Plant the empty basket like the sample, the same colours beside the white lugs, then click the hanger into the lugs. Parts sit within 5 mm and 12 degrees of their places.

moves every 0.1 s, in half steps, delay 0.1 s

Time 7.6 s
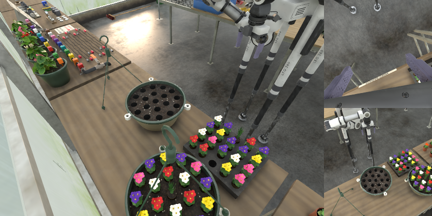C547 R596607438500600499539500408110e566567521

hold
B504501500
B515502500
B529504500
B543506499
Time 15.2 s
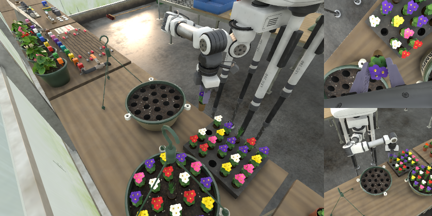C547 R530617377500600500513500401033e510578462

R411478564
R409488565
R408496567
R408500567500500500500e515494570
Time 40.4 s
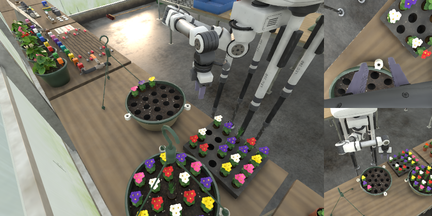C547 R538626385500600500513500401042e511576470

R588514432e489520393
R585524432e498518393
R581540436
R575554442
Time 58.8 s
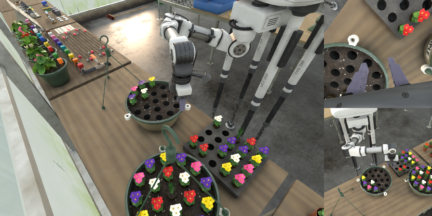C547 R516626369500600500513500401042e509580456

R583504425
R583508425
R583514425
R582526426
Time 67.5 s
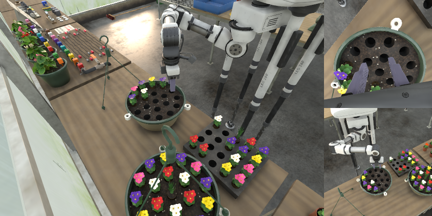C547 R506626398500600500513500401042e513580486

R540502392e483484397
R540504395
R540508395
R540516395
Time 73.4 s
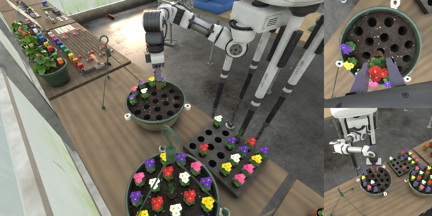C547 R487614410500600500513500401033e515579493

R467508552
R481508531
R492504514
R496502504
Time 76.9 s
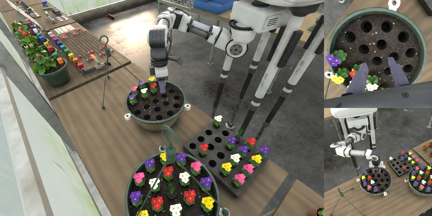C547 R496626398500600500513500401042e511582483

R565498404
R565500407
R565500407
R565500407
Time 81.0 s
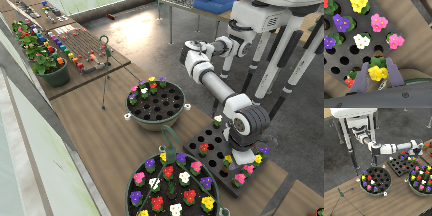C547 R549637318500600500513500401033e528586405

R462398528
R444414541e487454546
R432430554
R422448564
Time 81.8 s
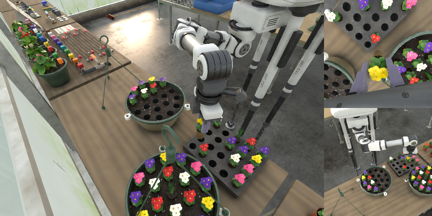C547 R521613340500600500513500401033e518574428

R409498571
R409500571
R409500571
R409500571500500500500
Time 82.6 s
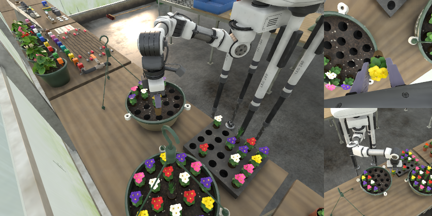C547 R485613370500600500513500401033e510578453

R412502571
R416504567
R425506558500500500500
R446508542
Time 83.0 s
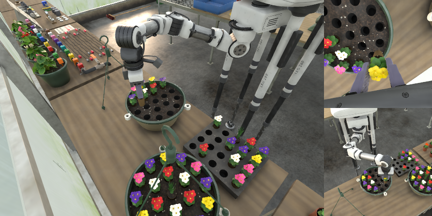C547 R468614384500600500513500401033e509579460

R468508525
R486506509
R494502503
hold
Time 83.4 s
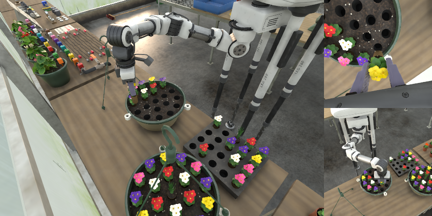C547 R463615387500600500513500401033e509580461

hold
R500512500
R500528500
R500556503
R500572503
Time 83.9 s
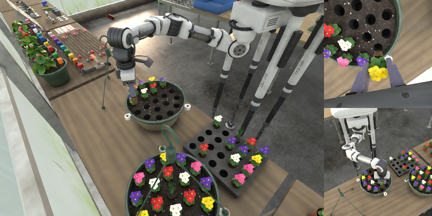C547 R463619387500600500513500401033e508583463

R501572501
R501556499e495520511
R500544500
R500538500
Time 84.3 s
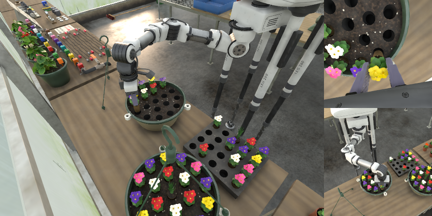C547 R463632388500600500513500401033e507588465

R500538500
R501534499
R501526499
R500516500500500500510
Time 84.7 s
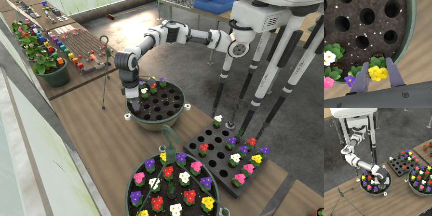C547 R463640387500600500513500401033e506591466

R500508500500500500506
R500502500
hold
hold
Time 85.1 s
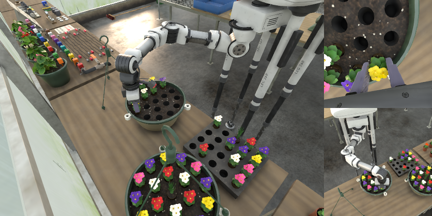C547 R463641387500600500513500401039e506592466

hold
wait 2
R500488500
R500472500
R507448496
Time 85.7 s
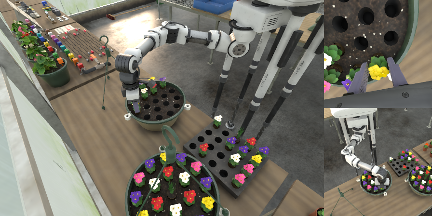C547 R463639388500600500513500401039e506591466

R518434487500500500503
R546440469
R573460451
R589480439
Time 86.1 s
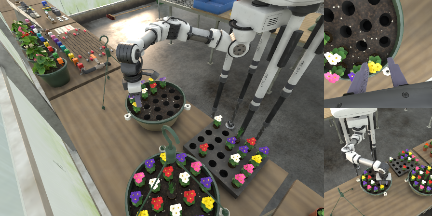C547 R472628382500600500513500401042e508585463

R592490436
R594494437
R595496436
R594498435
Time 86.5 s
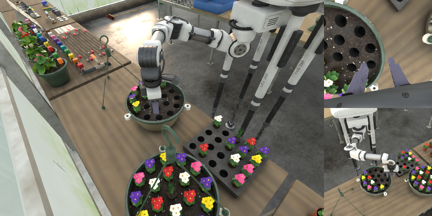C547 R491626368500600500513500401042e509582455

R592500436
R592504436
R592508436
R592516436
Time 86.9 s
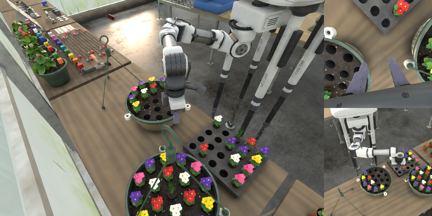C547 R510627355500600500513500401042e511581444

R591524437500500500500
R585538440
R578554448
R561568459
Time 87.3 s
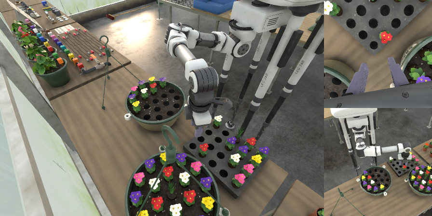C547 R527634342500600500513500401042e514583431

R540574472
R520560485
R508540494
R501518499
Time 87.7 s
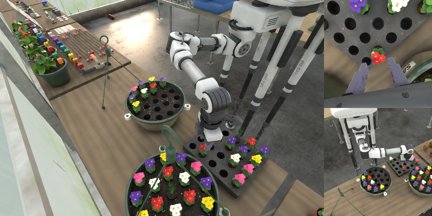C547 R533646338500600500513500401042e514589426

R500506500
hold
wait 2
R500512500
R501526501500500500497
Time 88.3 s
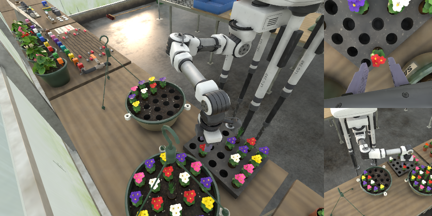C547 R533648338500600500513500401042e514590426

R501542501
R500550500
R500546500
R500532500
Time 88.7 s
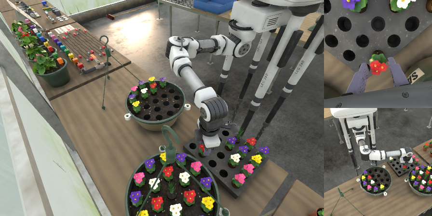C547 R533657338500600500513500401039e513594426

R501516501500500500497
hold
R500500500500500500497
hold
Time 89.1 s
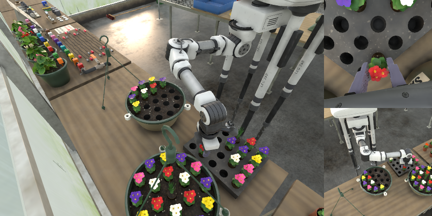C547 R533659338500600500513500401033e513595426

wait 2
R500488500
R500472500
R500446500
R499424501
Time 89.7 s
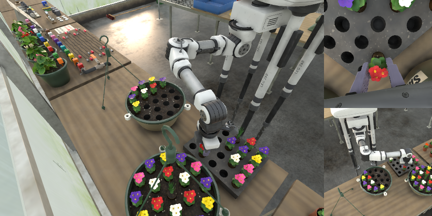C547 R533655338500600500513500401033e513592426

R496404501
R492396506
R482394516
R469398529
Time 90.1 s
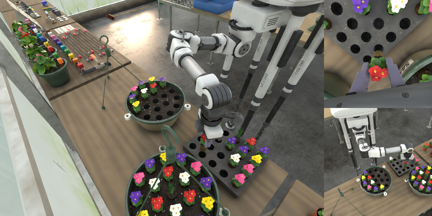C547 R532636339500600500513500401033e515583428

R454412542
R443426553
R432444562
R425458569e490480571
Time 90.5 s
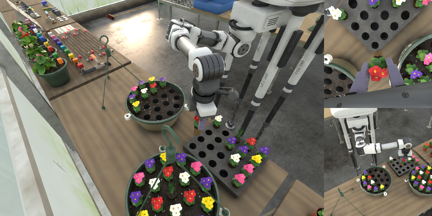C547 R522618349500600500513500401033e514576438

R421474574
R422484575
R419492575
R419498575
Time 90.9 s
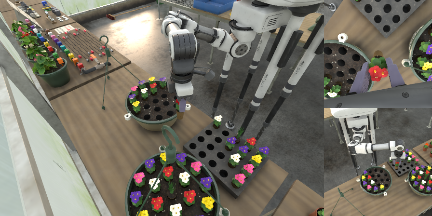C547 R507613364500600500513500401033e511575453

R418502577
R421502576
R419502575
R421502574
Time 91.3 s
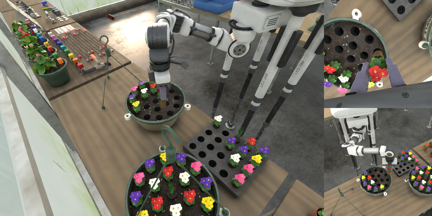C547 R490613380500600500513500401033e510578466

R425504569
R435506562
R454508545
R471508527
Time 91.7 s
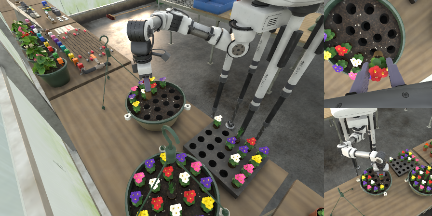C547 R476614394500600500513500401033e510580474

hold
R496502504
R500500500
hold
R501502499
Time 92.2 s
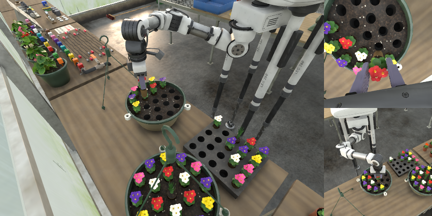C547 R473615396500600500513500401033e510580474

R500512500
R500528500
R501554499
R503574500
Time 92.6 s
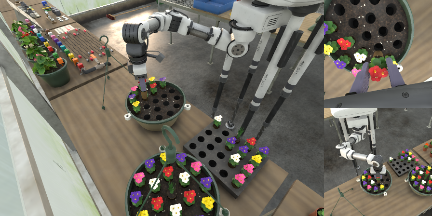C547 R473621396500600500513501401033e509583475

R503572500
R500558500
R501544499
R500538500
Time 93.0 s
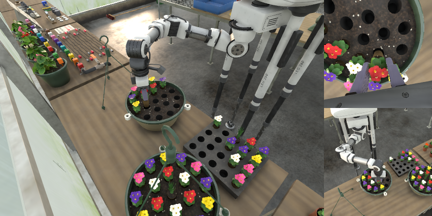C547 R474634396500600501513501401033e508589477

R500536500
R500534500497500500500
R500526500
R500516500500500500506
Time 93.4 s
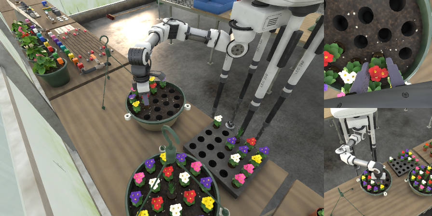C547 R474640396500600500513500401033e507593479

R501508499
hold
hold
hold
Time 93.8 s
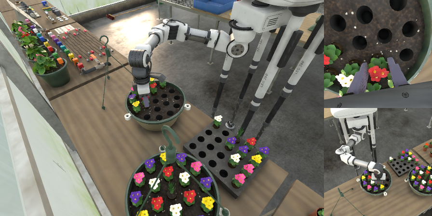C547 R474641396500600500513500401039e507593478

hold
R499488501
R501470501
R508446497
R524430490500500500503
R556440476
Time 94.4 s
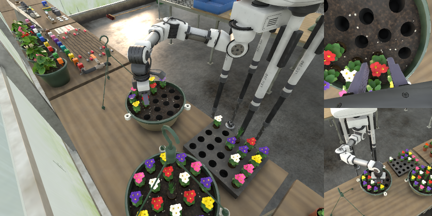C547 R475634395500600500513500401039e508588477

R587462464
R607482458
R609488456
R609494456
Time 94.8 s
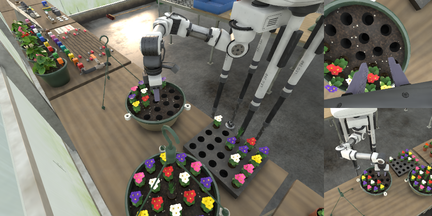C547 R493627388500600500513500401042e509584474

R609498456
R609500456e503478459
R609500456
R608500457500500500500
